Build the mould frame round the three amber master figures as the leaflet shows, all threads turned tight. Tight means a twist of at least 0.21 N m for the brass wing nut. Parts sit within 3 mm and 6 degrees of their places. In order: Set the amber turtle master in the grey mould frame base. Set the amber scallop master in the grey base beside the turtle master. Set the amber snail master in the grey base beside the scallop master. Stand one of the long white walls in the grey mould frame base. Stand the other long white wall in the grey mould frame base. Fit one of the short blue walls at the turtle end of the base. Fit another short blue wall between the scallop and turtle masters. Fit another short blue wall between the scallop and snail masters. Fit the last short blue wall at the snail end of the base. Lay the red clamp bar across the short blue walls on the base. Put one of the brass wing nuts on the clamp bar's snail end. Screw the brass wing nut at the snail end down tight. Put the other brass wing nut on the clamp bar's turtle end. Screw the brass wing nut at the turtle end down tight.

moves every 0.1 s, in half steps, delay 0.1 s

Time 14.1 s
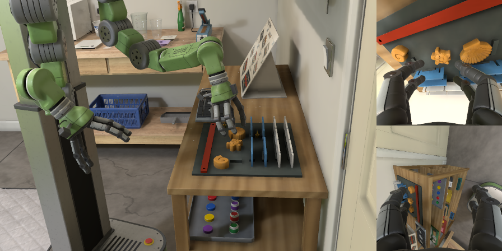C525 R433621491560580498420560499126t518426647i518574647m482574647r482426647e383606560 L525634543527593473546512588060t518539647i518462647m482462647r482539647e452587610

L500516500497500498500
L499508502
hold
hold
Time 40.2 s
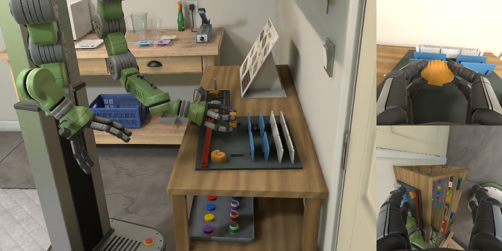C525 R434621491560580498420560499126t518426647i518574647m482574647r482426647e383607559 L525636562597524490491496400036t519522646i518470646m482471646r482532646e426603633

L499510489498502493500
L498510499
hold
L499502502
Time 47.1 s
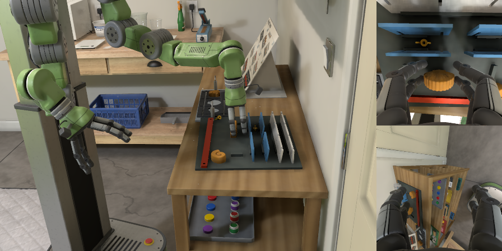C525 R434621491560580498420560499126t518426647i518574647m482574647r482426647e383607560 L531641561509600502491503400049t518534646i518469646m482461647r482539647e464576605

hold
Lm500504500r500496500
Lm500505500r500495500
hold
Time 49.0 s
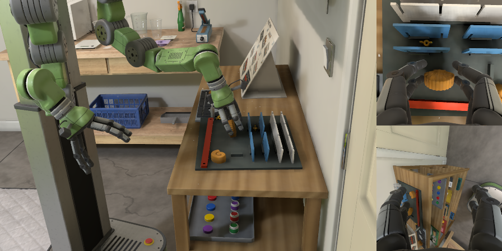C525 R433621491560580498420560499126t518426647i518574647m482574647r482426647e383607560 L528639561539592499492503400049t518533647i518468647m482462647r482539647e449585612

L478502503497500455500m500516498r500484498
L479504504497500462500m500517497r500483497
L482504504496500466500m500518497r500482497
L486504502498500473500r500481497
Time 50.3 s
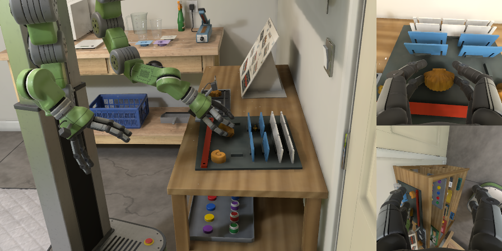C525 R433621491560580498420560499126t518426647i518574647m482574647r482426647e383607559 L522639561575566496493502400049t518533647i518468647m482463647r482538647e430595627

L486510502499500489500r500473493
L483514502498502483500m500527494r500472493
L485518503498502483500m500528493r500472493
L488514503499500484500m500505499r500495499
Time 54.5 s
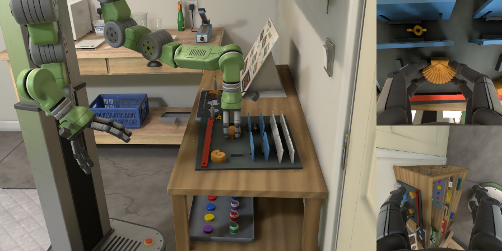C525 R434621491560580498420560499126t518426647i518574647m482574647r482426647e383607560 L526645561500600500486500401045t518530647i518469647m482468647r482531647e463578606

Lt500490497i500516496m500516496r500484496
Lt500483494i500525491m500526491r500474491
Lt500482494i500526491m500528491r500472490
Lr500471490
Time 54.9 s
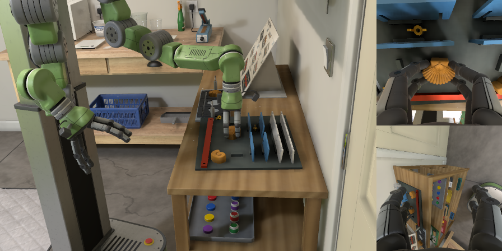C525 R434621491560580498420560499126t518426647i518574647m482574647r482426647e383607560 L526645561500600500486500401036t519525646i518473646m482470646r482530647e463578606

Lt499485495i500523492m500527491
Lr500473490
hold
L499490502
L499476502
L498456503
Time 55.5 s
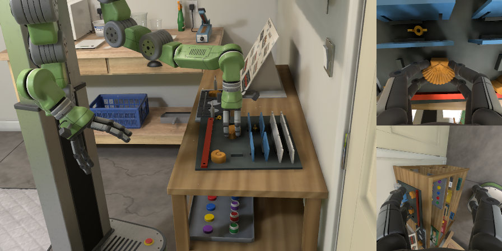C525 R434621491560580498420560499126t518426647i518574647m482574647r482426647e383607560 L526644561500600500486500401035t519525646i518474646m482470646r482529646e463577606

L498434509499498502500
L500434530499484502500
L501454567498462499500
L502476585498440499500
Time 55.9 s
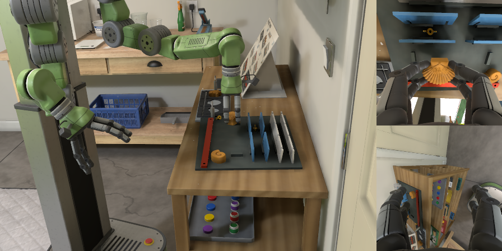C525 R434622491560580498420560499126t518426647i518574647m482574647r482426647e383607560 L526632566500600499495499400035t519525646i518474646m482470646r482529646e462574608

L503490581498426499500e481506538
L502496572498418499500e483508532
L501498567498414499500e482516529
L500500566500414500500
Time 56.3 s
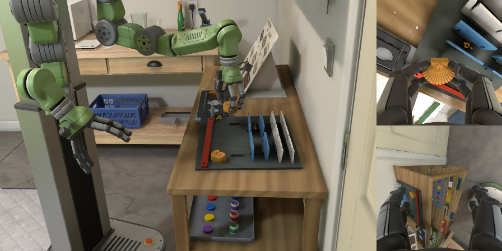C525 R434621491560580498420560499126t518426647i518574647m482574647r482426647e383607560 L527629583503600498549497413035t519525646i518474646m482470646r482529646e457576617

L497500566499414502500
L495500565499414502500
L493500565499414502500
L491498567499414502500
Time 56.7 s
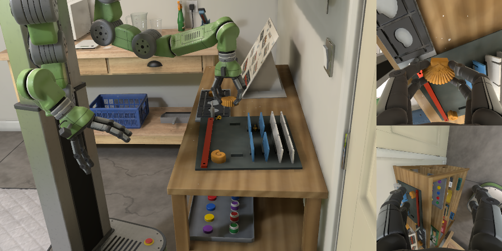C525 R434621491560580498420560499126t518426647i518574647m482574647r482426647e383607559 L527630597503600498592496462035t519525646i518474646m482470646r482529646e454580623

L490498565499414502500
L488498564500416500500
L484500563500416500500
L481500564499414502500
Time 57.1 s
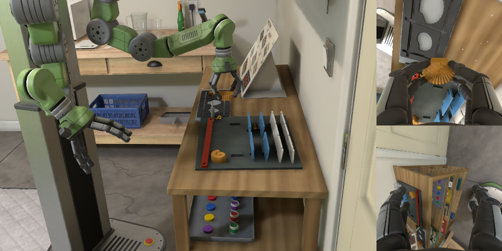C525 R434621491560580498420560499126t518426647i518574647m482574647r482426647e383607559 L525629612504600499597496526035t519525646i518474646m482470646r482529646e449583628

L481498561499414502500
L481500561499414502500
L478504561499416504500
L478506564499420504500
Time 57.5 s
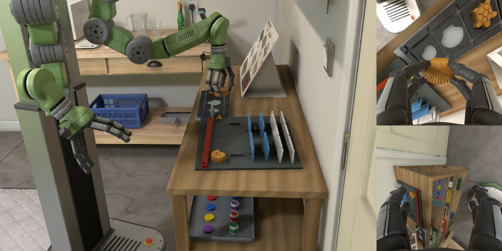C525 R434621491560580498420560499126t518426647i518574647m482574647r482426647e383607559 L521630625503600500560498580035t519525646i518474646m482470646r482529646e445587632

L478510564499428504500t499486495i501523492m501526491r501473490
L479520560500444503500
L482534549500462503500
L488536531502480501500i501523492m501527491r501473490
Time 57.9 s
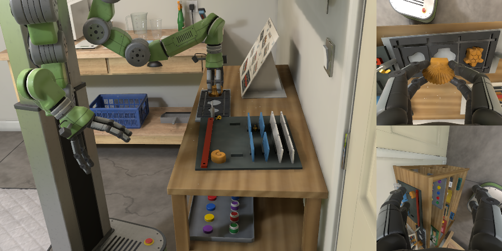C525 R434621491560580498420560499126t518426647i518574647m482574647r482426647e383607559 L516634639501600500516500599035t519525646i518474646m482470646r482529646e442590634

L495530514502492501500i501523492m501527491r501473490
L498522503i501523492m501526491r501473490e496502499
L498514499i501523492m501526491r501473490
L498508499i501523492m501527491r501473490
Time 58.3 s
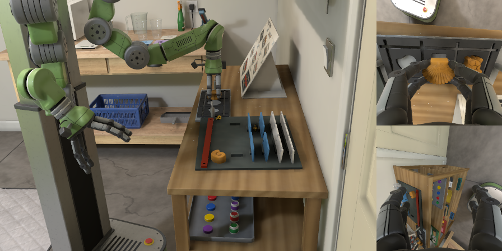C525 R434621491560580498420560499126t518426647i518574647m482574647r482426647e383607560 L515640642499600500509500600035t519525646i518473646m482470646r482529646e441593635

Li501523492m501527491r501473490
Li501523492m501527491r501473490
L497500500i501523492m501527491r501473490
Li501523492m501527491r501473490
Li501523492m501527491r501473490
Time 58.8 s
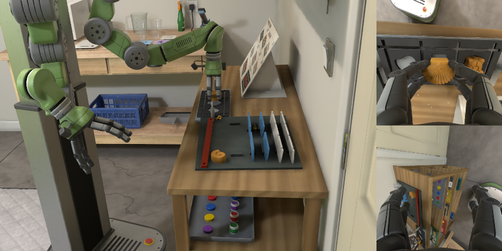C525 R434621491560580498420560499126t518426647i518574647m482574647r482426647e383607560 L515641641500600500509500600035t519525646i518474646m482470646r482529646e440593635

Li502523492m502527491r501473490
Li502523492m502527491r502473490
Li502523492m502527491r502473490
Li502523492m502527491r502473490
Li502523492m502527491r502473490
Li502523492m502527491r502473490
Li502523492m502527491r502473490
Li502523492m502527491r502473490
Li502523492m502527491r502473490
Li502523492m502527491r502473490
Li502523492m502527491r502473490
Li502523492m502527491r502473490
L499500502i502523492m502527491r502473490
L499504502i502523493m502527491r502473490
L497510500i502523493m502527491r502473490
L497516500i502523493m502527491r502473490
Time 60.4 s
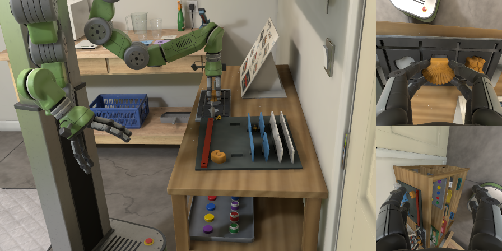C525 R434621491560580498420560499126t518426647i518574647m482574647r482426647e383607560 L515642642500600500509500600035t519525646i518474646m482470646r482529646e440594635

L497516500i502523492m502527491r502473490
L497514500i502523492m502527491r502473490
L497510500i502523492m502527491r502473490
L497506500i502523492m502527491r502473490
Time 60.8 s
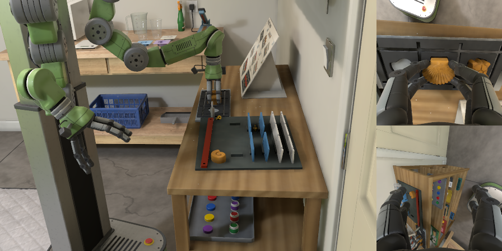C525 R434621491560580498420560499126t518426647i518574647m482574647r482426647e383607560 L515646642500600500509500600035t519525646i518474646m482470646r482529646e440595635

Li502523492m502527491r502473490
Li502523492m502527491r502473490
Li502523492m502527491r502473490
Li502523493m502527491r502473491
Li502523493m502527491r502473491
Li502523493m502527491r502473491
Li502523492m502527491r502473490
Lt498487496i503523492m502527491r502473490
Li503523492m503527491r502473490
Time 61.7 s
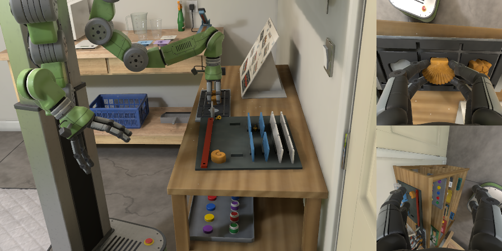C525 R434621491560580498420560499126t518426647i518574647m482574647r482426647e383607560 L515646642500600500509500600035t519525646i518473646m482470646r482529646e439595635

Li503523492m503527491r503473490
Li503523493m503527491r503473491
Lt499491497i502515496m502518495r502482495
Lt500498499i500504499m500504499r500495499
Lt500501500i500499500m500499500r500501500
Lt500501500i500499500m500499500r500501500
Lt500502500i500498500m500498500r500501500
L497498500t500502500i500498500m500498500r500502500
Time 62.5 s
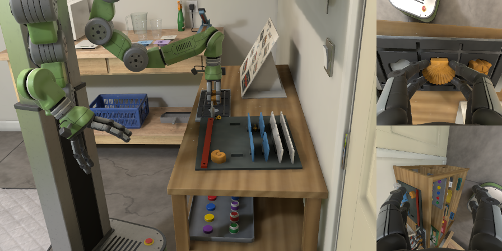C525 R434621491560580498420560499126t518426647i518574647m482574647r482426647e383607560 L515646642500600500509500600039t519527646i518472646m482468646r482532646e439595635

Lt500509500i500492500m500494500r500506500
Lt499513500i500488500m500490500r500510500
L500494500t500510500i500491500m500493500r500508500
L500484500i500496500m500497500r500503500
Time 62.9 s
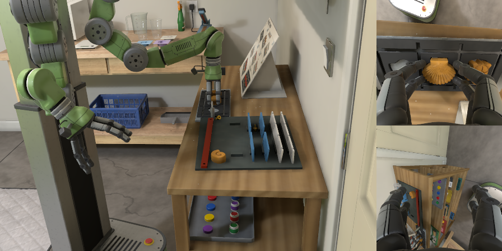C525 R434621491560580498420560499126t518426647i518574647m482574647r482426647e383607560 L515646642500600500509500600058t518537646i518463646m482461646r482538646e439595635

L500468500m500502500
L499446502
L505434491500508500500r500499500
L526448467500526497500
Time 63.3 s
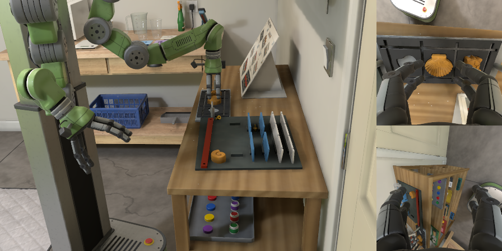C525 R434621491560580498420560499126t518426647i518574647m482574647r482426647e383607560 L515637641500600500510500599062t519539646i518461646m482461646r482540646e440593635

L543470445500546497500
L547484440500562497500
L546494444500572497500
L544498446500576497500
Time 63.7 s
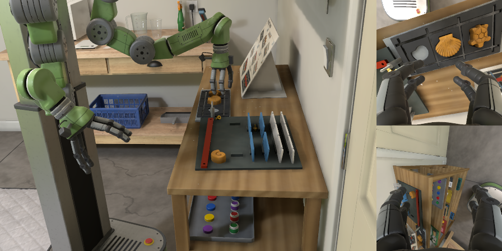C525 R434621491560580498420560499126t518426647i518574647m482574647r482426647e383607560 L524631630502600500547499588062t519539646i518461646m482461646r482539646e448588633

L542498446500576497500
L542502446501576498500
L540506448501576498500
L540514448500578500500
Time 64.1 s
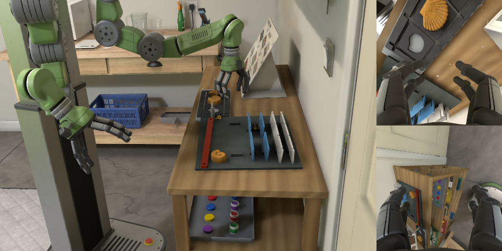C525 R434621491560580498420560499126t518426647i518574647m482574647r482426647e383607560 L534632618502600500588499548062t519539646i518461646m482461646r482539646e457584630

L538524451500572500500
L532538459500560500500
L523548470500546500500
L511552486500526500500
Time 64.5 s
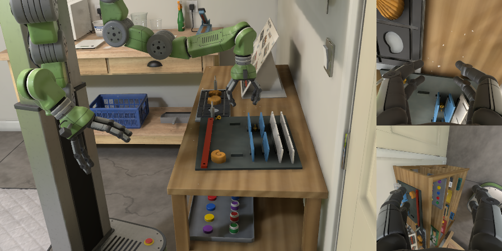C525 R434621491560580498420560499126t518426647i518574647m482574647r482426647e383607560 L542639608500600500600500500062t519539646i518461646m482461646r482539646e466582625

L502548497
L499534502498500499500
L498522503
L499512502
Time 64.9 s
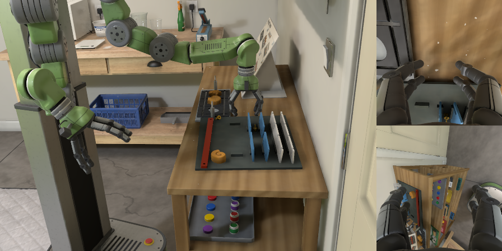C525 R434621491560580498420560499126t518426647i518574647m482574647r482426647e383607560 L543648607499600500600501492062t519539646i518461646m482461646r482539646e468584624

L499508502
hold
L497502500
hold
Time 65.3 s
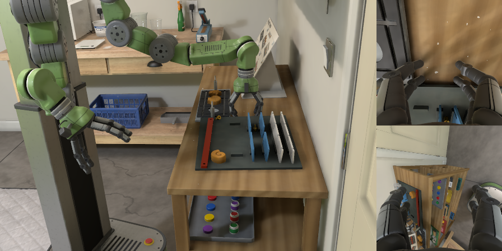C525 R434621491560580498420560499126t518426647i518574647m482574647r482426647e383607560 L543649607500600500600500492062t519539646i518461646m482461646r482539646e468585624

hold
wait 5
L498498499
L498498496
L499498492501500498500
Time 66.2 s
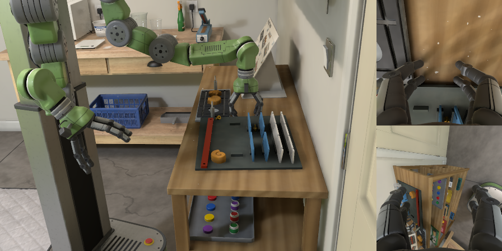C525 R434621491560580498420560499126t518426647i518574647m482574647r482426647e383607560 L543650607500600500600500492062t519539646i518461646m482461646r482539646e468585624

L499498489
L499498489
L499498489500502500500
L500498487
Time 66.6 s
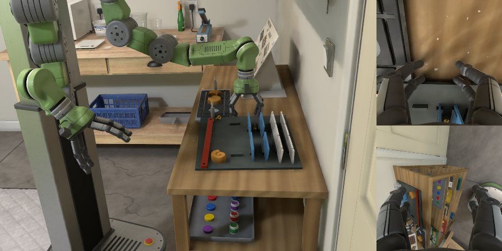C525 R434621491560580498420560499126t518426647i518574647m482574647r482426647e383607560 L543650605500600500600500492062t519539646i518461646m482461646r482539646e468585623

L500500487500502500500
L500498487
L498498486500502500500
L498498486t500500501m500500501
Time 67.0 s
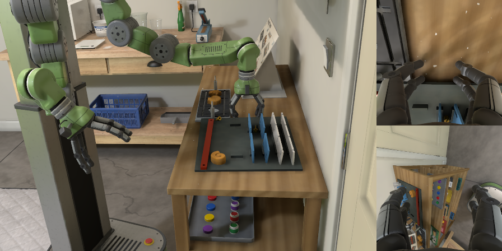C525 R434621491560580498420560499126t518426647i518574647m482574647r482426647e383607560 L544650602500600500600500491062t519539646i518461646m482461646r482539646e469585622

L500498487498502499500
L500498487
L498500486r500500501
L498500486500502500500
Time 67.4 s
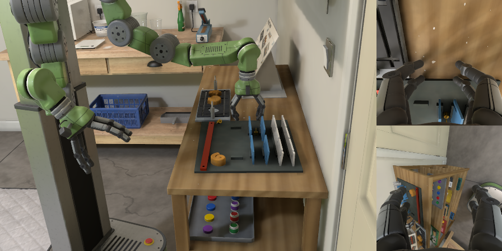C525 R434621492560580498420560499126t518426647i518574647m482574647r482426647e383607560 L544649600501600500599499490062t519539647i518461646m482460647r482539646e470585621

L498500486
L498502486499502502500
L498502486499502502500m500501499
L500500487
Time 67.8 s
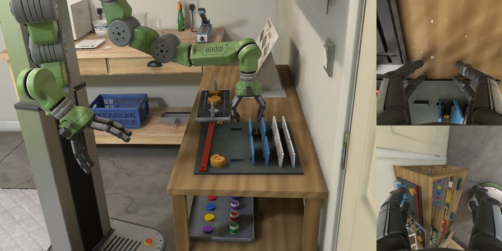C525 R434621491560580498420560499126t518426647i518574647m482574647r482426647e383607560 L545649597500600500599500489062t519539647i518461646m482460647r482538647e470584620

L499500489500502500500r500501500
L496502492
L496502495m500501500
hold
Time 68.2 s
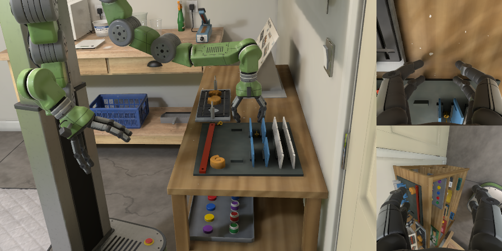C525 R434621491560580498420560499126t518426647i518574647m482574647r482426647e383607560 L545649596501600500599499488062t519539647i518461646m482461646r482539647e471584619

hold
Lr500501500
hold
L497500500
Lm500499501
L497494500
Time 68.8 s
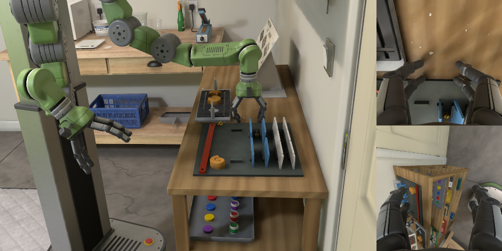C525 R434621491560580498420560499126t518426647i518574647m482574647r482426647e383607560 L545649595500600500599499488062t519539647i518461646m482462646r482539647e471584619

L497482500m500499500
L498466499
L497444498r500499500
L491432488498498493500
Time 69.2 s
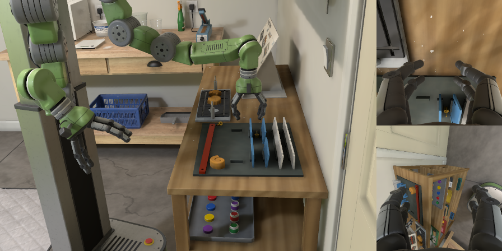C525 R434621491560580498420560499126t518426647i518574647m482574647r482426647e383607560 L544644595500600500599499488062t519539647i518461646m482461647r482540647e471583619

L478432460490492480500e454504500
L465444435483486469500e428522502
L458462420477480464500
L456476413472476468500
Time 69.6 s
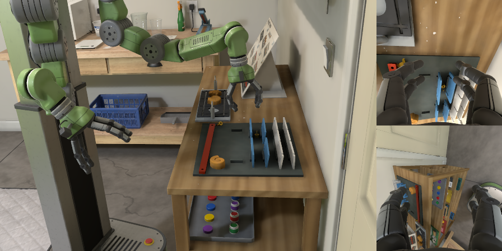C525 R434621491560580498420560499126t518426647i518574647m482574647r482426647e383606560 L540631585518598492598481496062t519539647i518461646m482461646r482539647e461584619

L454484406470472480500
L455490402473472492500
L456496400478472506500
L454498399480474512500
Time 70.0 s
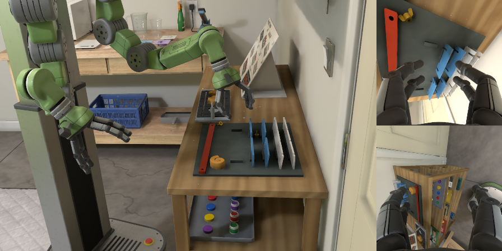C525 R433621491560580498420560499126t518426647i518574647m482574647r482426647e383606560 L531628563533592479593471521062t519539647i518461646m482461646r482539647e448591619

L454500399481474515500
L453500400481474515500
L453500400482472517500
L456504403484474518500
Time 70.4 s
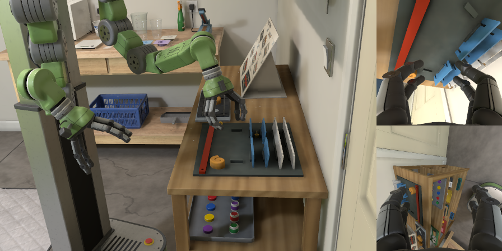C525 R434622491560580498420560499126t518426647i518574647m482574647r482426647e383606560 L521628541528592473589486543062t519539647i518461646m482461646r482539647e449591611

L458506407483478515500
L463510418484484508500
L467514434488490503500
L476518453
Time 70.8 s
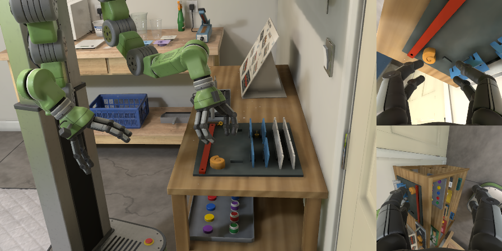C525 R434622491560580498420560499126t518426647i518574647m482574647r482426647e383606560 L512630521525591467582499557062t519539647i518461646m482461646r482539647e450590602

L487522475497498500500
L495522491497500500500
L497516500
L500508503
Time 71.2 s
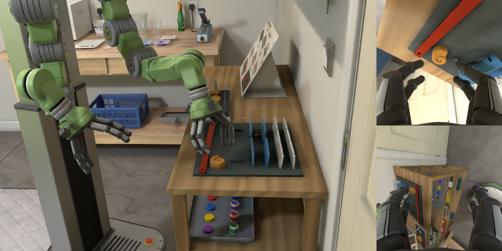C525 R433622491560580498420560499126t518426647i518574647m482574647r482426647e383606560 L509635515525591465581500558062t519539647i518461646m482461646r482539647e450590599

hold
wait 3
L499498504
hold
hold
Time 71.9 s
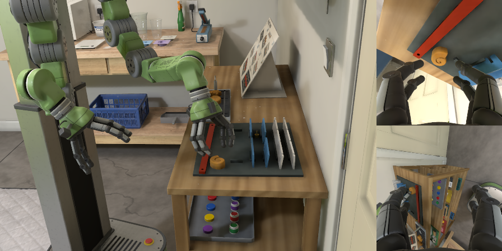C525 R434622491560580498420560499126t518426647i518574647m482574647r482426647e383606560 L510636515525590465581500558062t519539647i518461646m482461646r482539647e450591599

hold
L499496502502510497500t500496500i500504500m500504500r500496500
L499496502506522492500t500495500i500505500m500505500r500495500
L500496503509538485500t500495500i500505500m500505500r500495500
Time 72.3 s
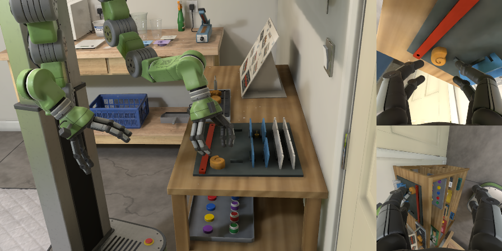C525 R434621491560580498420560499126t518426647i518574647m482574647r482426647e383606560 L510635515524590465584498554059t519538647i518463646m482462646r482537647e450591599

L498496503514554478500t500497499i500504499m500504499r500495499
L498496503519568472500t500491498i500512498m500512498r500487498
L498496503522580469500t500499500i500501500m500501500r500499500
L499496502523586467500
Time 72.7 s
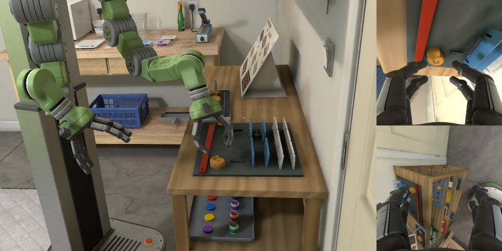C525 R434621491560580498420560499126t518426647i518574647m482574647r482426647e383606560 L509635515525590465597478511043t519530646i518471645m482471645r482528646e450590599

L499496502524588466500r500506501
L499496502525590464500
L499496502524590466500
L500496503524588466500
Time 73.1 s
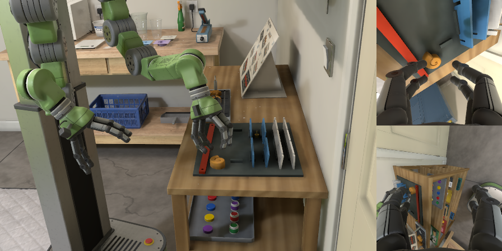C525 R434622491560580498420560499126t518426647i518574647m482574647r482426647e383606560 L510634515525590465573459445049t519533647i518468646m482467646r482533647e449589599

Re500502500 L499496504524588466500e499486502
L498496503524590466500
L499496502524588466500
L499496502524588466500
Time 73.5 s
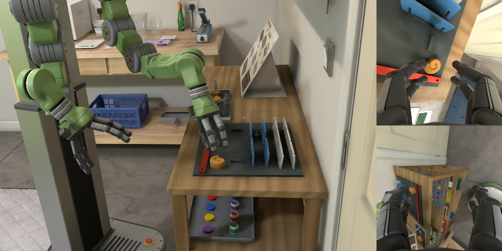C525 R434622491560580498420560499126t518426647i518574647m482574647r482426647e383606560 L510634515525590465510462408050t519533647i518467646m482467646r482533647e449587600

L499496502524588466500
L499496502523584467500
L498496503520576470500
L499496504517564475500
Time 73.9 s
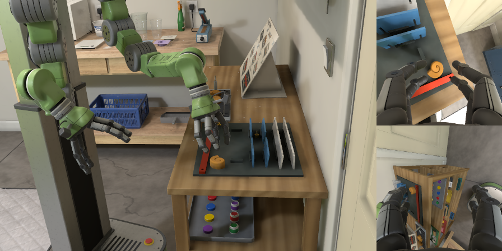C525 R434622491560580498420560499126t518426647i518574647m482574647r482426647e383606560 L510633515525590465445484418050t519533647i518467646m482467646r482533647e449585600

L499498504513550480500
L500502503510532487500
L499508502505518494500
L499510502
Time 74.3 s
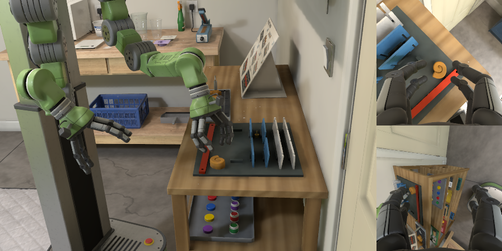C525 R433621491560580498420560499126t518426647i518574647m482574647r482426647e383606560 L510634516525590465420499440050t519533647i518467646m482467646r482533647e449585600

L498508503
hold
hold
hold
L500506500506500505500
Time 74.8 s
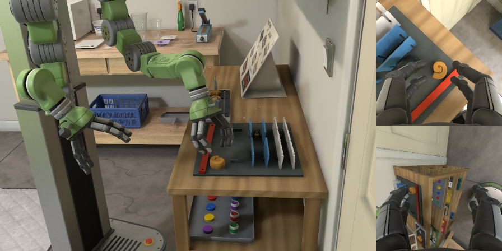C525 R434622491560580498420560499126t518426647i518574647m482574647r482426647e383606560 L509635516525590465419500441050t519533647i518467646m482467646r482533647e449585600

L501514498515500509500
L502520497528500519500
L504522495539498528500
L504520495539498528500
